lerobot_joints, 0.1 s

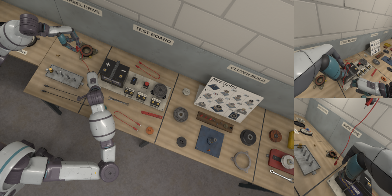R joints 71 61 -33 118 70 -57 10, 717 -238 231, 26 19 -95, 77 55 33, 15, tips 21 33 153, 23 83 155, 9 55 93. L joints 107 15 -40 92 65 -89 63, 762 -129 496, -12 -58 -81, -98 20 0, 0, tips 23 -45 153, 25 -71 155, 9 -56 79. Torso joints 449. Base. Camera 310 -638 1585, 34 1 -94, 45 -88 15
{"right_j1.pos": 70.9, "right_j2.pos": 61.3, "right_j3.pos": -32.6, "right_j4.pos": 118.4, "right_j5.pos": 70.0, "right_j6.pos": -57.5, "right_j7.pos": 10.1, "right_grip.pos": 13, "right_thumb_x.pos": 21.3, "right_thumb_y.pos": 33.0, "right_thumb_z.pos": 153.4, "right_index_x.pos": 22.9, "right_index_y.pos": 83.2, "right_index_z.pos": 155.0, "right_middle_x.pos": 8.8, "right_middle_y.pos": 54.5, "right_middle_z.pos": 92.7, "left_j1.pos": 107.0, "left_j2.pos": 14.9, "left_j3.pos": -40.3, "left_j4.pos": 92.3, "left_j5.pos": 65.2, "left_j6.pos": -88.7, "left_j7.pos": 63.4, "left_grip.pos": 0, "left_thumb_x.pos": 22.7, "left_thumb_y.pos": -44.8, "left_thumb_z.pos": 152.6, "left_index_x.pos": 25.3, "left_index_y.pos": -71.3, "left_index_z.pos": 154.7, "left_middle_x.pos": 8.7, "left_middle_y.pos": -55.5, "left_middle_z.pos": 78.6, "t1.pos": 449.5, "forward.pos": 0.0, "left.pos": 0.0, "turn_left.pos": 0.0}

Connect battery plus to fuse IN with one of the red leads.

{"right_j1.pos": 69.6, "right_j2.pos": 60.7, "right_j3.pos": -31.7, "right_j4.pos": 117.9, "right_j5.pos": 67.9, "right_j6.pos": -58.1, "right_j7.pos": 19.2, "right_grip.pos": 13, "right_thumb_x.pos": 21.1, "right_thumb_y.pos": 32.8, "right_thumb_z.pos": 153.5, "right_index_x.pos": 23.4, "right_index_y.pos": 83.1, "right_index_z.pos": 154.9, "right_middle_x.pos": 8.8, "right_middle_y.pos": 54.6, "right_middle_z.pos": 92.9, "left_j1.pos": 107.0, "left_j2.pos": 14.9, "left_j3.pos": -40.3, "left_j4.pos": 92.3, "left_j5.pos": 65.2, "left_j6.pos": -88.7, "left_j7.pos": 63.4, "left_grip.pos": 0, "left_thumb_x.pos": 25.7, "left_thumb_y.pos": -58.8, "left_thumb_z.pos": 147.8, "left_index_x.pos": 27.2, "left_index_y.pos": -57.3, "left_index_z.pos": 149.9, "left_middle_x.pos": 8.7, "left_middle_y.pos": -55.5, "left_middle_z.pos": 78.4, "t1.pos": 449.5, "forward.pos": -0.1, "left.pos": -0.1, "turn_left.pos": 0.0}
